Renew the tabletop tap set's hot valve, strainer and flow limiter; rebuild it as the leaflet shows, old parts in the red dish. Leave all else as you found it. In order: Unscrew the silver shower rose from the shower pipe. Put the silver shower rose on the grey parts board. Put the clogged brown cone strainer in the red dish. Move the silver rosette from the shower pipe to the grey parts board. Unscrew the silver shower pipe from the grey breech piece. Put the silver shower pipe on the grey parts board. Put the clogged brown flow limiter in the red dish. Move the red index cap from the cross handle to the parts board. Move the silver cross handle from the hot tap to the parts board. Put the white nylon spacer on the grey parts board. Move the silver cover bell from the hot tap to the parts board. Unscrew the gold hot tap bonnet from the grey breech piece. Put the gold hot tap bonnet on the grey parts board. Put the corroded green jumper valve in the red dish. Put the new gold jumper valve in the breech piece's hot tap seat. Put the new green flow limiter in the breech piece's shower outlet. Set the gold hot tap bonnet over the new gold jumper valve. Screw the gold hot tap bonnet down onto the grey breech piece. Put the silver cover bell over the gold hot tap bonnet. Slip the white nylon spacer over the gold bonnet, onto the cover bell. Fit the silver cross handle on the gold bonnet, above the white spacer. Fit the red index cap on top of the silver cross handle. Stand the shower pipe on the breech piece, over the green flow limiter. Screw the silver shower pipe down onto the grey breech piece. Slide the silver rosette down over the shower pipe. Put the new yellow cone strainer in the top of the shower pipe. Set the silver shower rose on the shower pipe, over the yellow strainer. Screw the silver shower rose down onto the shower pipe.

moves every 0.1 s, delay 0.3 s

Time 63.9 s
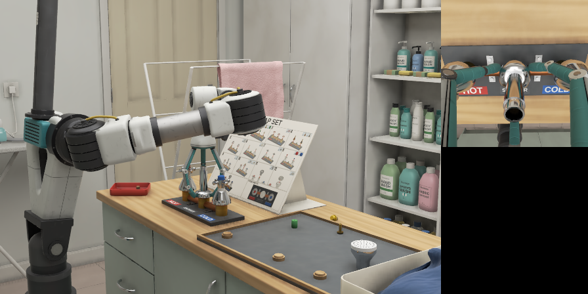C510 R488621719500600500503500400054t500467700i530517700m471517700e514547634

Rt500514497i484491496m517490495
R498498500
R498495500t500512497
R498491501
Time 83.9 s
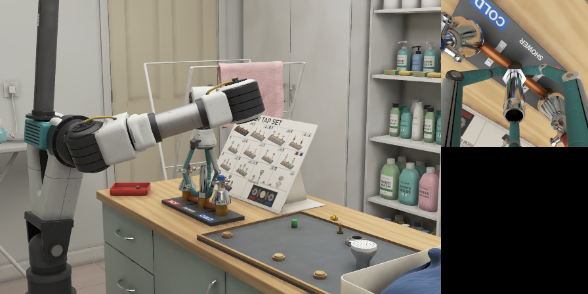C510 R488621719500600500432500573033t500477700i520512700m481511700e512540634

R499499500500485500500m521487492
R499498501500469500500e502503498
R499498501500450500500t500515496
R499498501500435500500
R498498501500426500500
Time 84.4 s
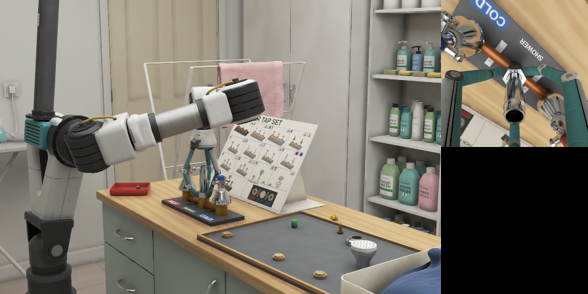C510 R488621719500600500429500571030t500479698i518511699m482511699e512540634

R499498500500421500500e503511498
R498498500500420499500
R498498500500419499500t500517495i479487492m522487492
R498498501500419499500t500518495i478486491m524486491e502508499
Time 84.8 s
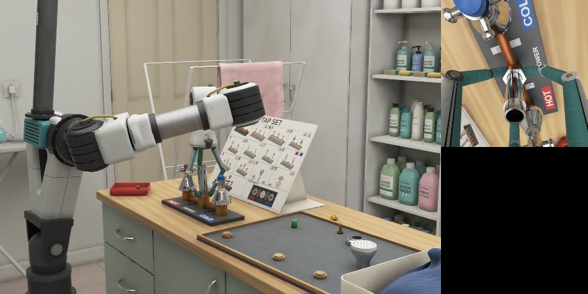C510 R488621719499600500402499518030t500479699i518511699m482510699e513543634

R499498501500419500500
R499498500500419500500t500519494i477485490m525485490
R498498500500420500500t500520494i475484490m527484489
R498498500500420500500e502509498
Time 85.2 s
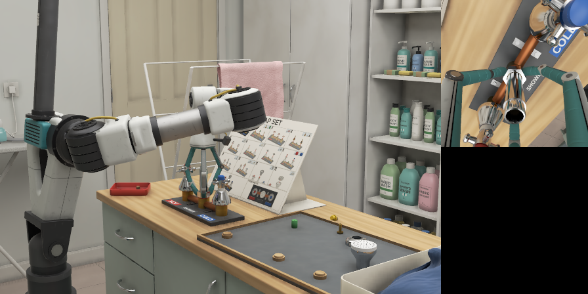C510 R488621719500600500422500437029t500479699i518511699m482511699e514546635

R498498500500419500500
R499498500500419500500
R499498500500419500500t500521493i474483488m528483488
R499498500501419500500t500522492i472483487m529482487e501508498
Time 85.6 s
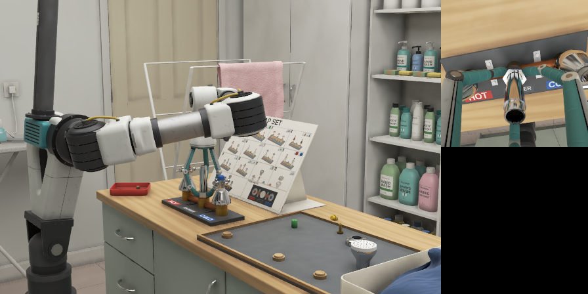C510 R488621719500600500497500400029t500479699i518511699m482511699e514548635

R498498500501419500500i473483488
R498498500500419500500m530483487
R498498500500419500500
R499498501500420500500e501506499
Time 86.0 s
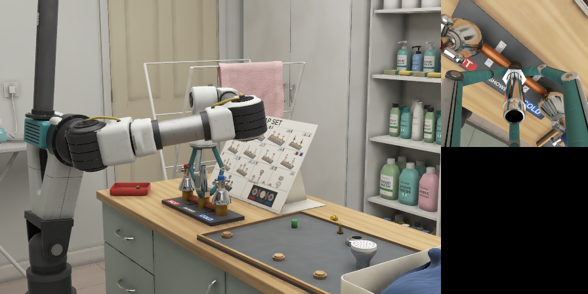C510 R488621719500600500574500433029t500479699i517511699m482510699e515551635

R499498501500420500500t500518494i477485490m526485489
R499498500500420500500t500519494i476484490m527484489
R498498500500421500500m527485489
R498498500500428500500t500521493i475483489m529484488
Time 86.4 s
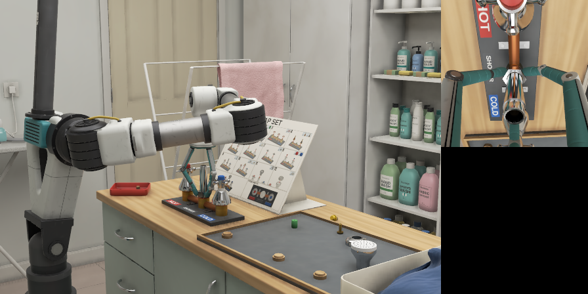C510 R488621719500600500600500503029t500479698i517511699m482510699e515553635

R499498500500439500500t500517495i479487492m523487491e501504497
R499498500500459500500t500506499i493495498m508495498
R499498500500477500500t500499500i501500500m499500500
Rt500499500i501501500
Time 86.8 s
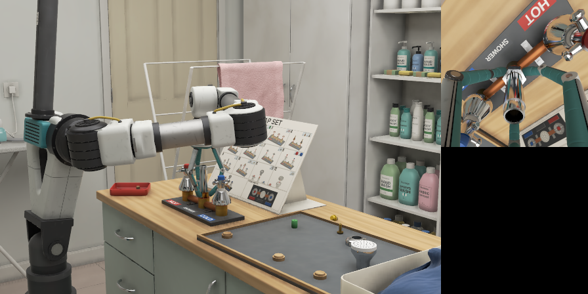C510 R488621719500600500564500577029t500479698i518511699m482510699e515555635

Rt500498500i501501500m499501500
R498499501t500498500i501501500m498501500
Rt500494500i505502500m494503500
Rt500495500i505502500m495503500
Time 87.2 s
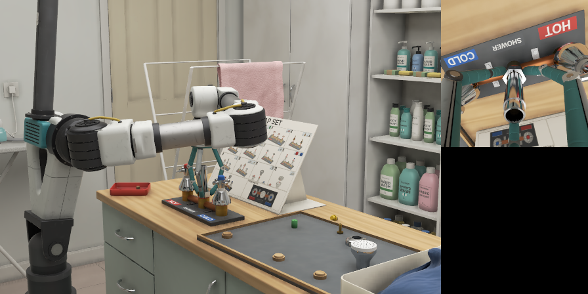C510 R488621719500600500524500597033t500477699i519512699m480511700e515555635

hold
R499499500500503500500i502501500m499501500
R499499500500521500500
R499499500500543500500
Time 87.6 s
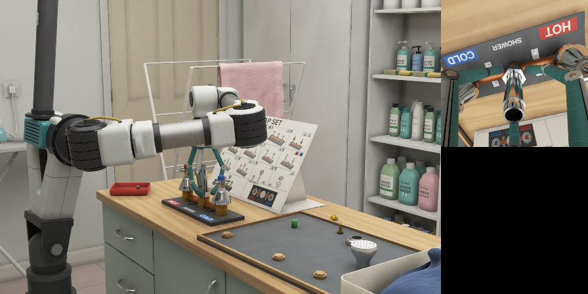C510 R488621719500600500523500597042t500472699i523514699m476513700e515555635

R498499500500562500500
R498499500500573500500e500495496
R498499500500578500500
R499499500500580500500
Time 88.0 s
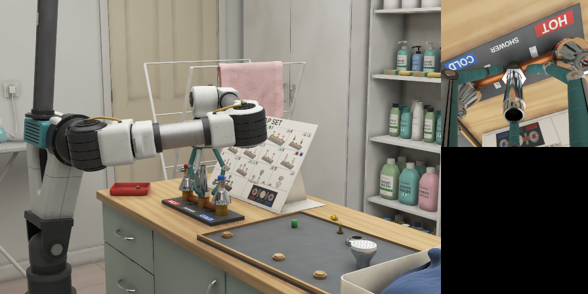C510 R488621719500600500539500592046t500471699i526515699m474514700e515555635

R499499500500581500500
R499499500500581500500e499493497
R499499500500581500500
R498498500500581500500
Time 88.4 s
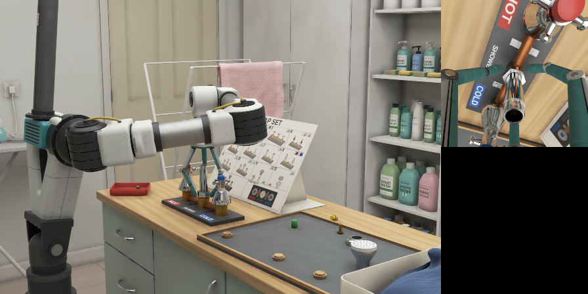C510 R488621719500600500593500536046t500471699i526515699m474514700e515554635

R498499500499581500500
R498499500499581500500e499492498
R499499501500581500500
R498498501500581500500
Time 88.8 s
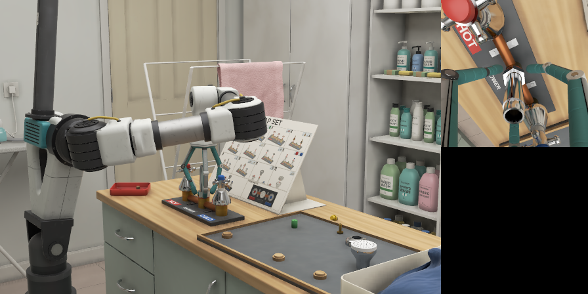C510 R488621719500600500588500452046t500471699i526515699m474514700e515551635

R498499500500582500500
R499499500500582500500e499493497
R499499500499581500500
R499499500500581500500
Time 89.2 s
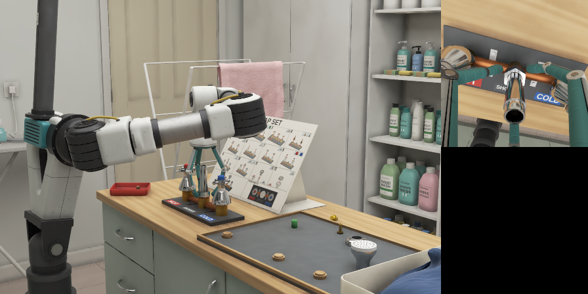C510 R488621719500600500520500402046t500471699i526515699m474514700e514549635

R498499500500581500500e498491498
R499499500500581500500
R498498500499581500500
R498499501499581500500
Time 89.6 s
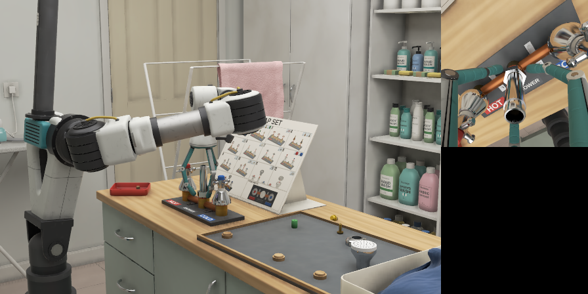C510 R488621719500600500438500422046t500471699i526515699m474514700e514547634

R499499501499581500500e498488500
R499499501500578500500t500502501i498498500m503499500
R499499500500564500500t500504501i496497500m505498500
R498499500500545500500t500504500
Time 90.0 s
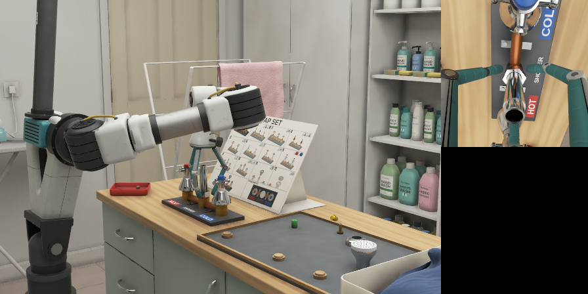C510 R488621719500600500400500498046t500471699i526515699m474514700e513544634

R499499500500526500500t500506500i496498500m504497500
Rt500506500i496498500m504497500
Rt500505500i496498500m504497500
R498499500t500500499i499500500m501500500
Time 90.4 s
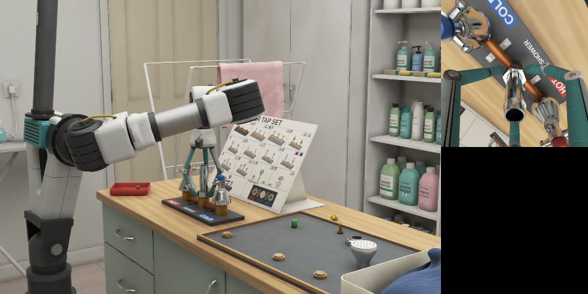C510 R488621719500600500424500565038t500474700i522513699m479513700e512540634

R498499500t500510497i489494496m511494496
Rt500519494i478488492m522487492
R498499500500498500500t500526491i471483488m530483487
R498498500500485500500m529483487
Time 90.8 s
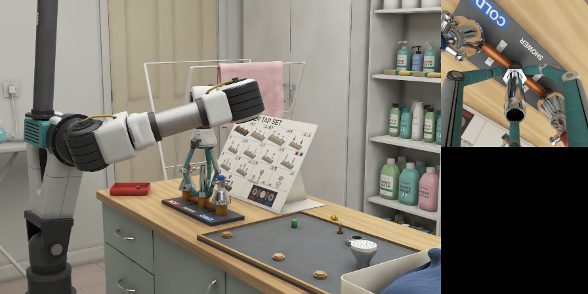C510 R488621719500600500431500573033t500477700i520512700m481511700e512540634

R498498500500469500500t500524492i472483488
R498498501500449500500t500523492m529483487
R498498501500435500500e502507499
R498498501500426499500
R498498500500422499500
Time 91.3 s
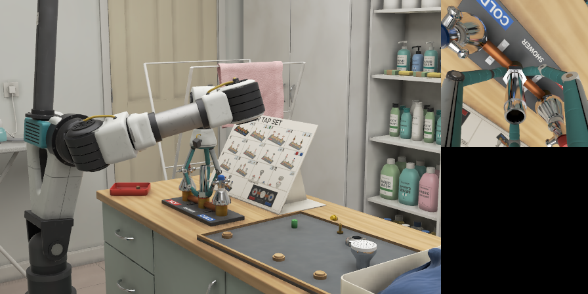C510 R488621719500600500423500564029t500480699i518511699m482510699e512540634

R498498500500420499500
R498498500500420500500
R498498500500419500500e503512497
R498498500500419500500
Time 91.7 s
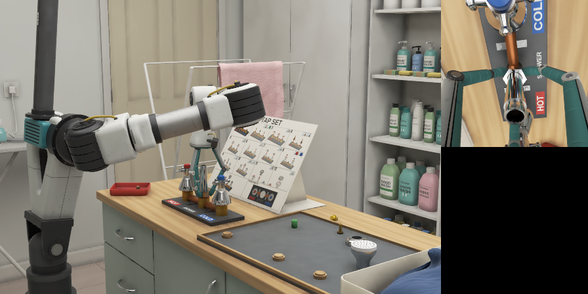C510 R488621719500600500400500496029t500479699i518511699m482510699e513543634

R499498500500419500500
R499498500500420500500e502508498
R499498500500420500500
R499498500501419500500i473481488m530483487
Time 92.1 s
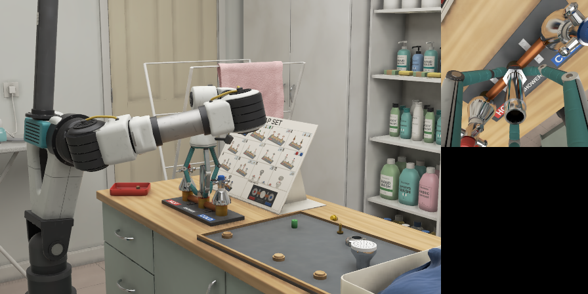C510 R488621719500600500438500422029t500479699i518511699m482510699e514546635

R499498500501419500500
R499498500501419500500e501508499
R499498500500420500500
R499498501500420499500
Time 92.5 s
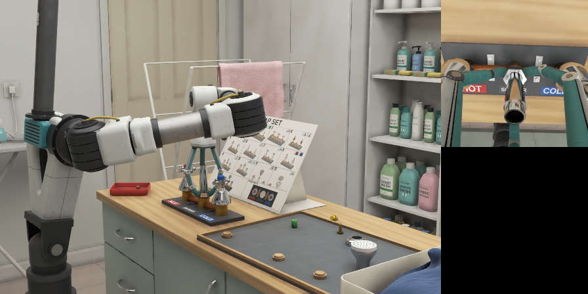C510 R488621719500600500519500402029t500480699i518512699m482510699e514549635

R499498501500420500500
R499498501501419500500e501507498
R499498501500419500500
R499498501501419500500
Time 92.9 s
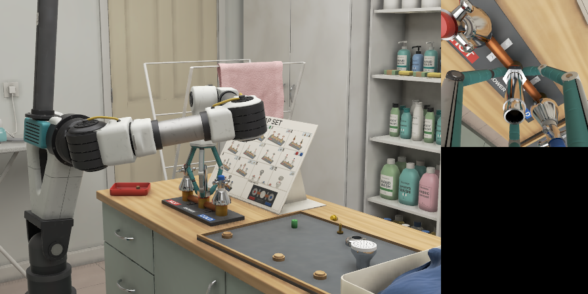C510 R488621719500600500587500451029t500479699i518511699m482510699e515551635

R499498501500419500500
R499498501500421500500e501506499
R498498501500428500500
R498498501500440500500t500518495i480486492m523488491
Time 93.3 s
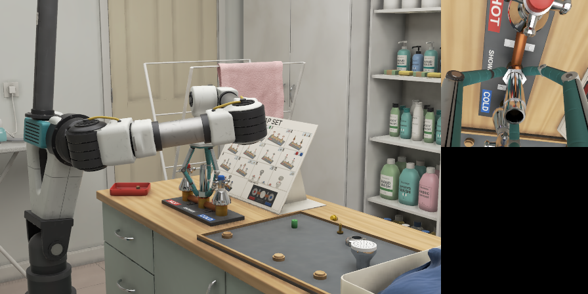C510 R488621719500600500594500535029t500479699i518511699m482510699e515553635

R498498501500459500500t500506499i493495498m508496498
Rt500499500i501500500m499500500
Ri501501500m499501500
R498499500t500499500i502501500m499501500
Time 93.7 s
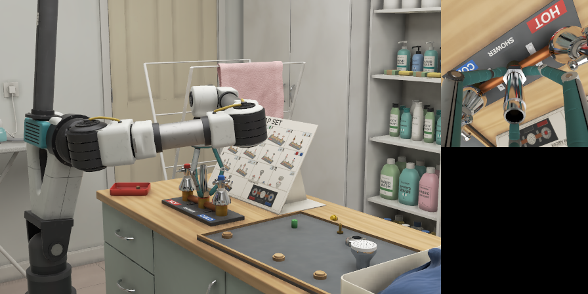C510 R488621719500600500541500591029t500479699i518511699m482510699e515555635

R498499500500499500500t500499500i502501500m499501500
Rt500495500i505502500m495504500
Rt500493500i505502500m494504500
R499499500t500496500m496503500
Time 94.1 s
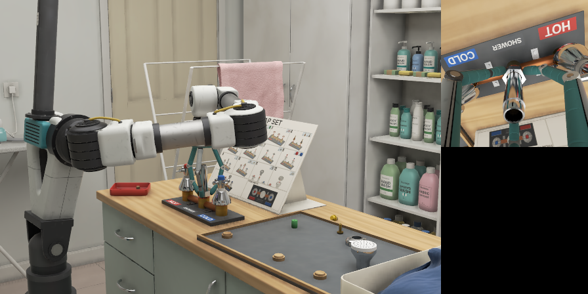C510 R488620719500600500523500597034t500476699i520512699m480511700e515556636

R499499500500503500500i502501500
R499499500500521500500
R499499500500543500500
R498499500500562500500e500496496
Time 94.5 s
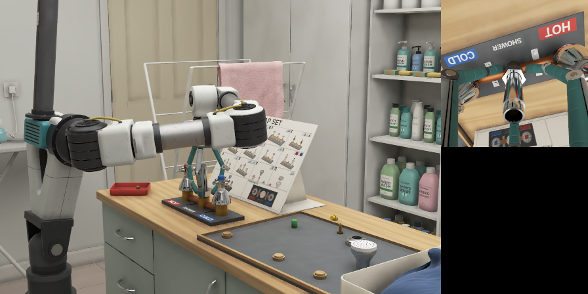C510 R488620719500600500523500597046t500470700i525514699m474515700e515556635

R498499500500573500500
R498499500500578500500
R499499500500580500500e499493497
R499499500500581500500
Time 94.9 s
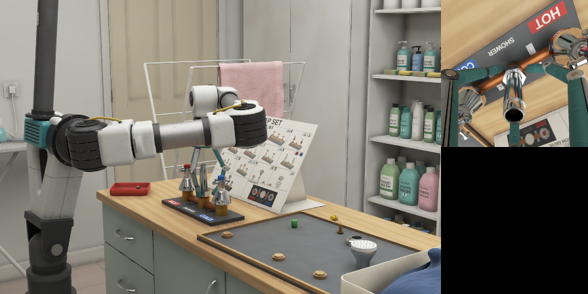C510 R488620719500600500554500584047t500470700i526515699m474515700e515555635

R499499500500581500500
R499499500500581500500
R499499501500581500500e499493498
R499499501500581500500
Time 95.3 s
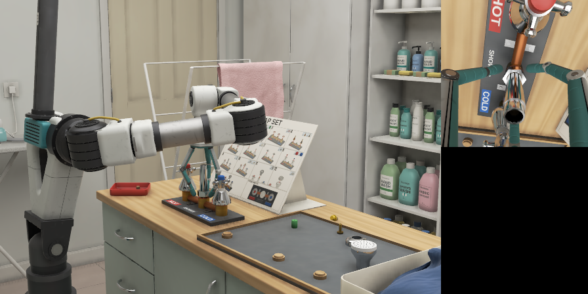C510 R488620719500600500599500515047t500470700i526515699m474515700e515553635

R498499500500581500500
R498499500500581500500
R498498500500581500500e499492497
R499498500500582500500
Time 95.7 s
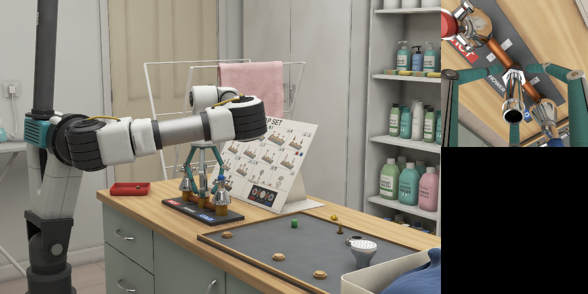C510 R488621719500600500575500434047t500470700i526515699m474515700e515551635

R498499500499582500500
R498499500499581500500e498490499
R498499500500581500500
R499499501500581500500
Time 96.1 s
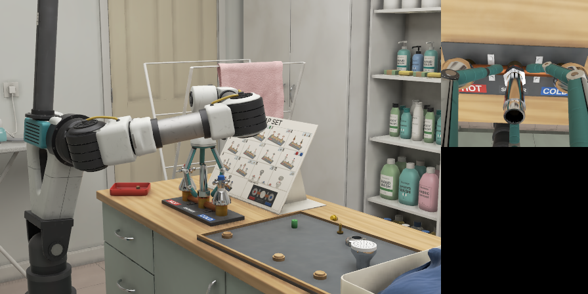C510 R488621719500600500498500400047t500470700i526515699m474515700e514548634

R499499500500581500500
R499499500500581500500e498491499
R499499501500581500500
R498499501500581500500
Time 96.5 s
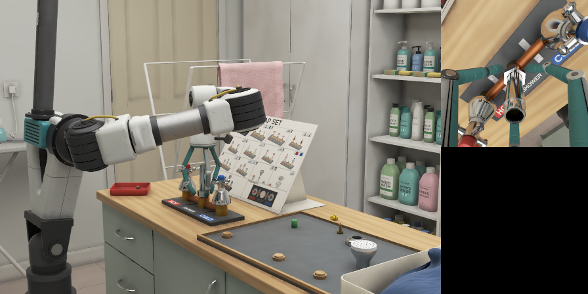C510 R488620719500600500422500437047t500470700i526515699m474515700e514545634

R498498500500578500500t500503500i498499500m503498500
R499499500500564500500t500505500i496498500m505497500e497491499
R499498500500545500500t500505500i496498500
R499499500500526500500t500505500i496498500m505497500
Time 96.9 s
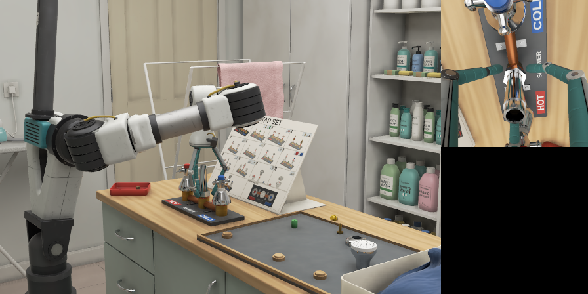C510 R488620719500600500402500519047t500470700i526515699m474515700e513542634

Rt500505500i496498500m505497500
Rt500505500i496498500m505497500
Rt500499500i500500501m501500500
R498499500t500509497i489494497m511493496
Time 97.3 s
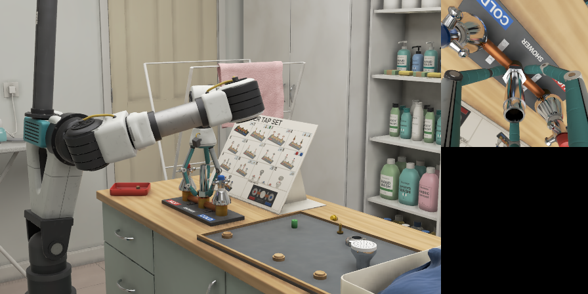C510 R488620719500600500428500570036t500476700i522512699m479512700e512539634

Rt500518494i478488492m522487491
R498499500500497500500t500525491i470483487m530482486
R498499500500485500500
R498498500500469500500t500523492i472483488
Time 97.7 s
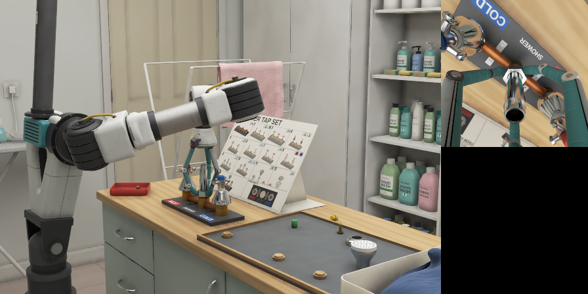C510 R488620719500600500431500573031t500478699i519511700m482511700e512539634

R498498501500450500500
R498498501500436500500
R498498500500426500500
R498498500500422499500e502509501
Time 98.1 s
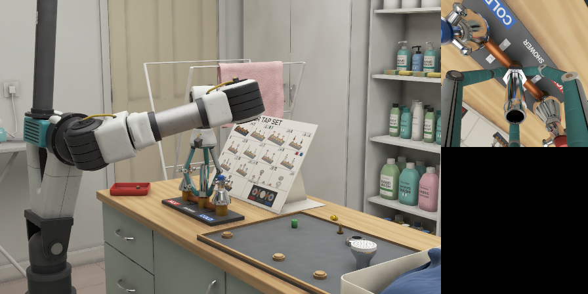C510 R488621719500600500419500559029t500479699i518511699m482510699e512540634

R498498500500420499500
R498498500500420499500
R498498500500420500500
R499498500500420500500e502509499
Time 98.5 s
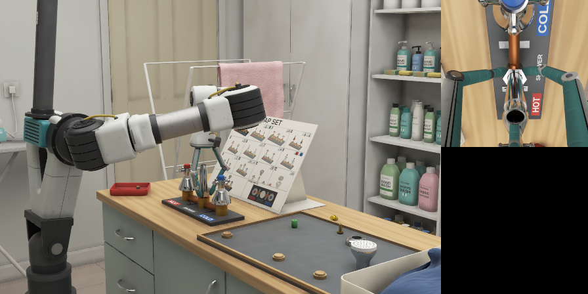C510 R488621719500600500401500486029t500480699i518511699m482510699e513544634

R499498500500420500500
R499498500500420499500
R499498500500420500500i473482488m530483487
R499498500501420500500e502510497
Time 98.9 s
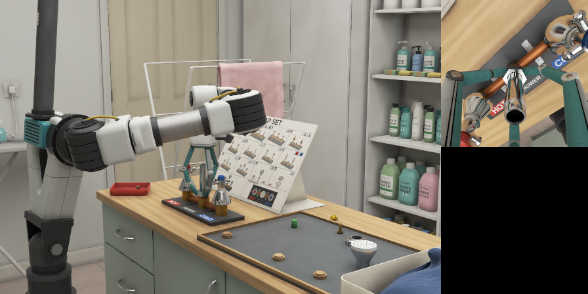C510 R488620719500600500446500416029t500480699i518511699m482510699e514546635

R499498500500420500500
R499498500501420500500
R499498500501419500500e501507499
R499498501500419500500
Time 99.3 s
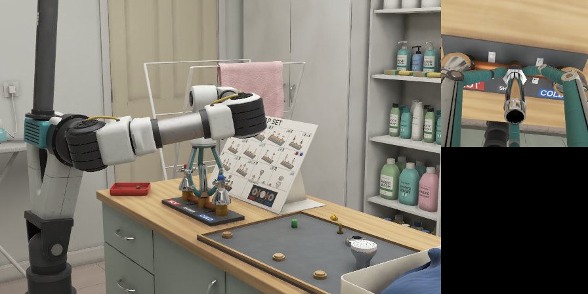C510 R488620719500600500528500404029t500480699i518511699m482510699e514549635

R499498501500420500500
R499498501500420500500
R499498501501420500500e501507498
R499498501501421500500
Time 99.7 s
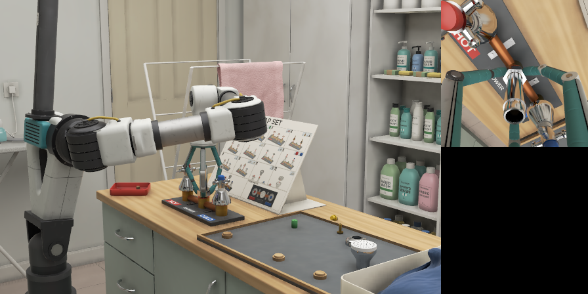C510 R488620719500600500591500459029t500479699i518511699m482510699e515551635

R499498501501429500500i473481488m530484487
R498499501500440500500
R498499501500459500500
hold
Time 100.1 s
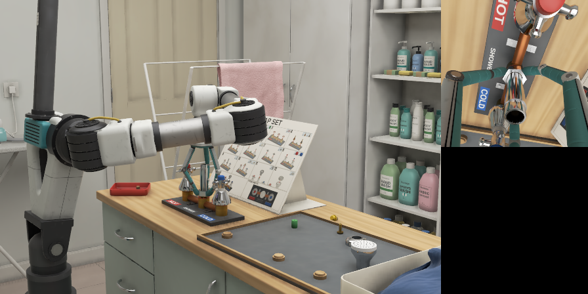C510 R488620719500600500595500532029t500479699i518511699m482510699e515553635

hold
hold
hold
hold
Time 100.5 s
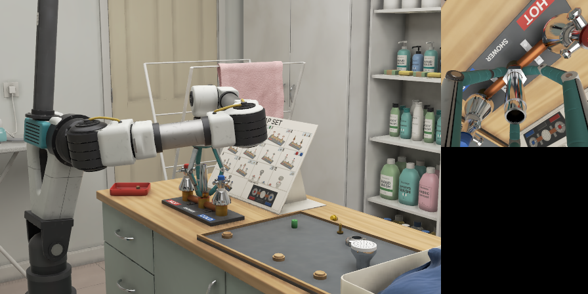C510 R488620719500600500564500577029t500479699i519510699m483511699e515555635

R498495501
R498490501
R498479501t500522493i472482487m529482487
R499467500
R503453495500502500500t500515496i480487492m520487492e497477492
